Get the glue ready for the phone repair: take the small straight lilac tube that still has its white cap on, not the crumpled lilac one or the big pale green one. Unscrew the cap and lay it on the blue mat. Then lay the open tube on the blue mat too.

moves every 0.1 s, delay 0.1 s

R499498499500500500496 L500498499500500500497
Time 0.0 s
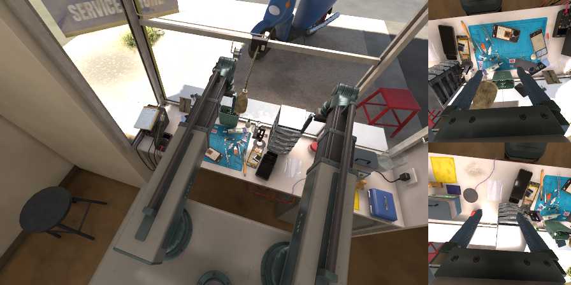C558 R612674372500600500405500530080e602611349 L513674411500600500405500530080e505611386

R496498498502500501500 L505498498503500499500
R492498498506500503492 L513498496507500498492
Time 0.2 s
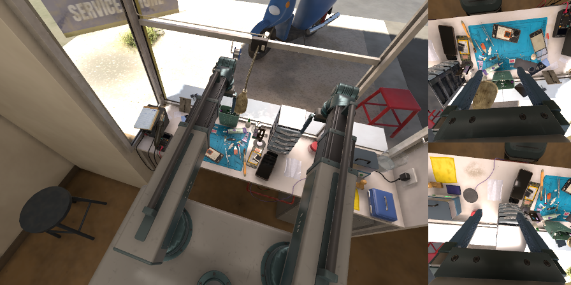C558 R611674372499600501405499530080e601611348 L514674411501600502405500530077e505611385

R487497496509500506500 L521497494511499497494
R483495495512501508500 L529494493515499496493
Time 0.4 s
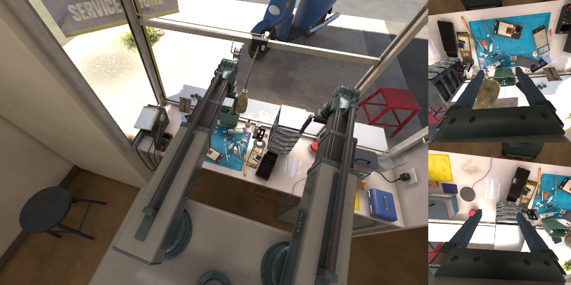C558 R609674372495600507405493529073e601611344 L519674410503599510405500530071e508611379

R481492494514502509492 L534492492517499495500
R480490494515502510500 L535489492518499495494
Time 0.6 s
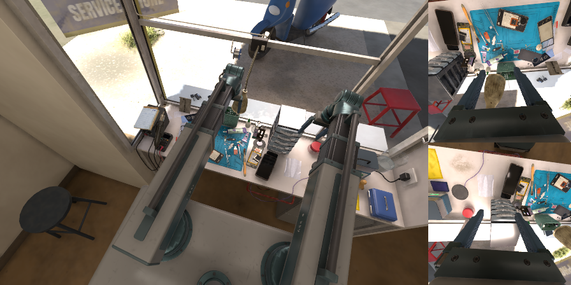C558 R605673371488598518406483530065e600611336 L526673408506597522404499529065e512611371

R480488495514502510491 L534486493518499495500
R480486496514503509500 L534484493518499495494
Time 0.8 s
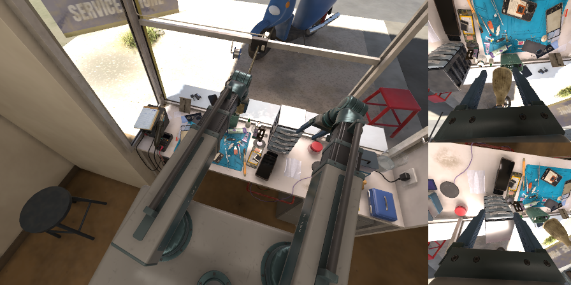C558 R600670370481594528408473529056e600611329 L534670407509593536404499528059e516611362

R479483496514503509493 L534481493517500494500
R479481494514504510500 L534479492517500494494
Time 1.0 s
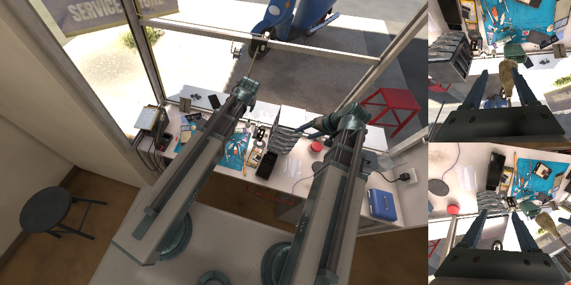C558 R596667369476589539411463528049e598611322 L542666405513587548404499528053e520611354

R480480494513505510494 L533477492517499495500
R480479495513505510500 L533475493517500495497
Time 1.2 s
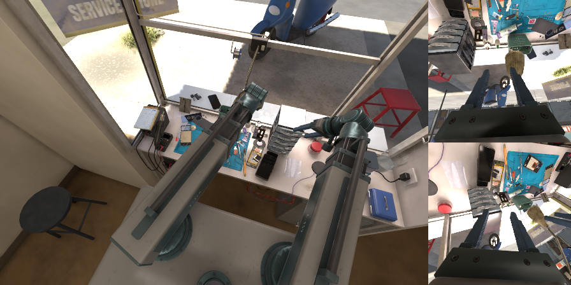C558 R591663368471582548415454527043e596611316 L550661404515580558404499527047e524611347

R483480496511504508497 L528476494515500495500
R487484496509503506500 L522480495512500496500
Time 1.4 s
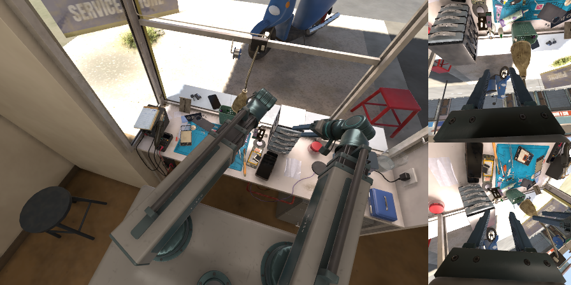C558 R588659367467576556419446525040e594611310 L556656403518572567404499527044e528611341

R491489498505502504500 L513487497507500497500
R496495499502501502500 L504494498
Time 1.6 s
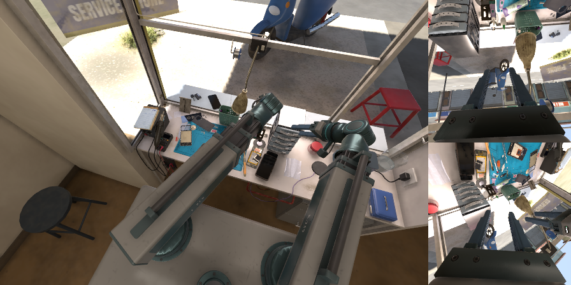C558 R586657367466572560422443524040e593611308 L560654402520567571404500526044e530611339

hold
hold
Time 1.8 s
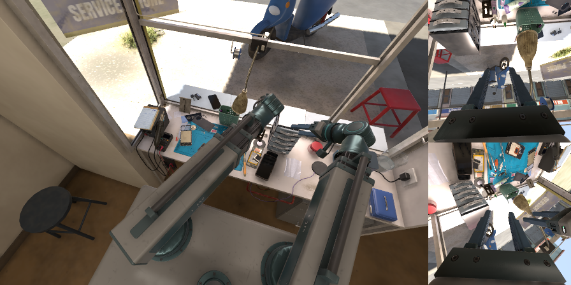C558 R586657367466572560422442524040e593611307 L560653402520567572404500527044e530611338

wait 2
R499498499
R498498498 L498499499
hold
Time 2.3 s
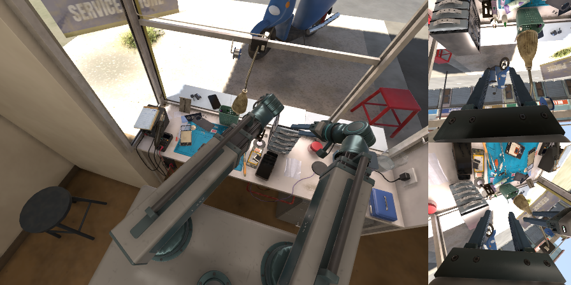C558 R585657366465572560422442524040e593611307 L560654402520567572404500527044e530611338

R499499499
hold
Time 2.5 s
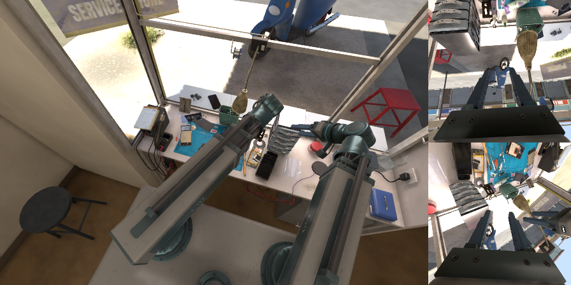C558 R585657366465572560422442524040e593611307 L560654402520567571404500527044e530611338

hold
R499500499 L499499499
R499503499e500505500 L499503499e500505500
R499508499e500510500 L499508499e500510500
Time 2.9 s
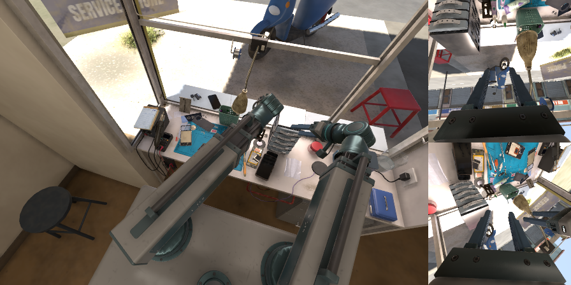C558 R585657366465572560422442524040e593611307 L559654402520567571404500527044e530611338

R499513499e500514500 L499512499e500514500
R499516499e500517500 L499516499e500517500
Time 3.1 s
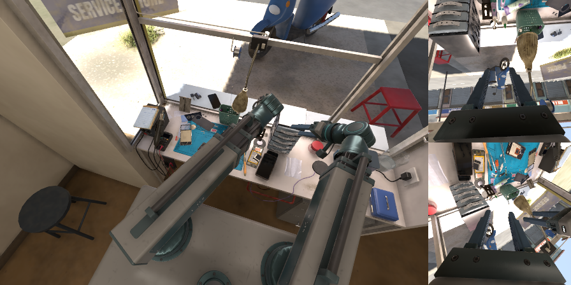C558 R585657366466572560422442524040e593611307 L559654402520567572404500527044e529611338

R499520499e500520501 L500520499e501520501
R500524500e500521502 L500524500e501521502
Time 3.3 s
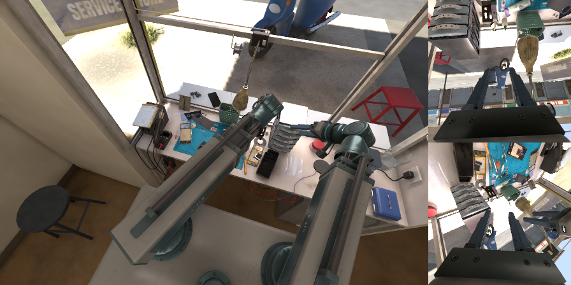C558 R585657366466572560422442524040e593611307 L560654402520567571404500527044e530611338

R500526500e499522503 L499526500e501522503
R499525499e499521501 L499525499e501521502
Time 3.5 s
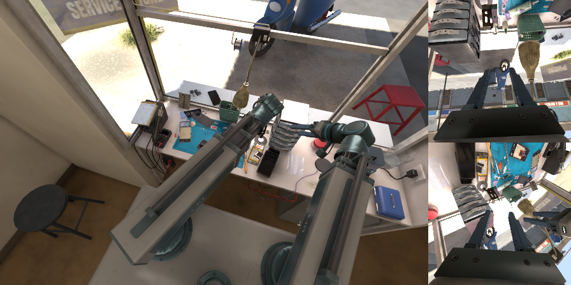C558 R585657366466573559422443525040e593611308 L560654402520568571404500527044e530611339

R499524499e499521500 L499524499502500500500e501521501
R499523499e500521500 L499522499e500521500
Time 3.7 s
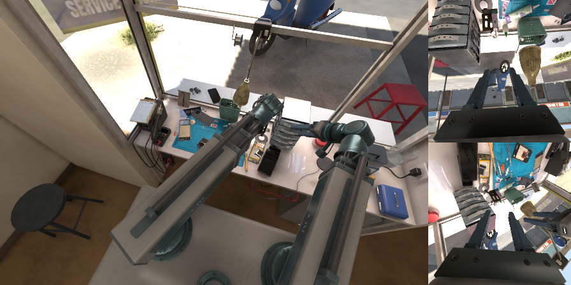C558 R585657366466573559422443525040e593611308 L560654402519568570404500527044e530611339

R499524499e499521500 L499524499e500521501
R499524499e499521500 L499524499e500521501
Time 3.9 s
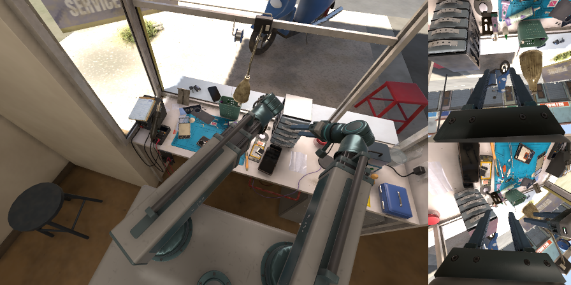C558 R585658366466573559421443525040e593611308 L559654402519568570404500527044e530611339

R499524499e500521500 L499523499e500521501
R499524499e500521500 L499523499e500521500
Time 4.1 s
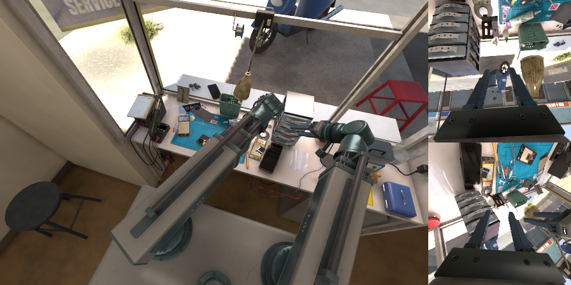C558 R585658366466573559421444525040e593611308 L559654402519568570404500527044e530611339

R499523499e500521500 L500523499e500521501
R500523499e500521500 L500524499e500521501
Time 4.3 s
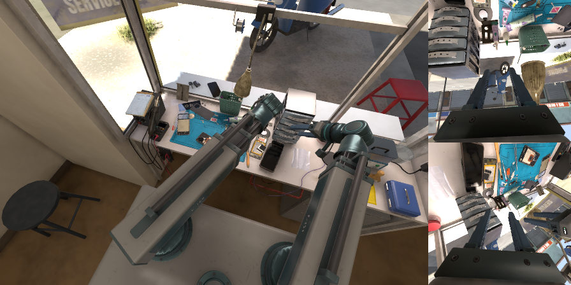C558 R585657366466573559421443525040e593611308 L560654402519568571404500527044e530611339

R500524499e500521500 L499524499e500521501
R499524500e500522501 L499523500e500522501
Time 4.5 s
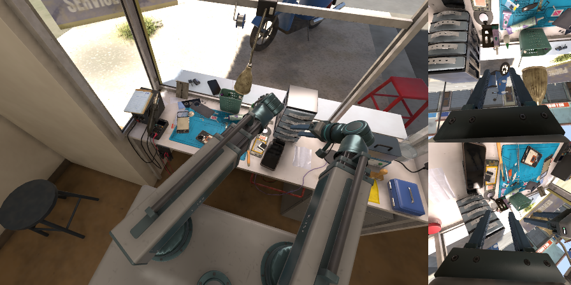C558 R585657366466573559421443525040e593611308 L560654402519568570404500527044e530611339

R499522500e500521500 L499522500e500521500
R499524499e500521500 L499524499e500521501
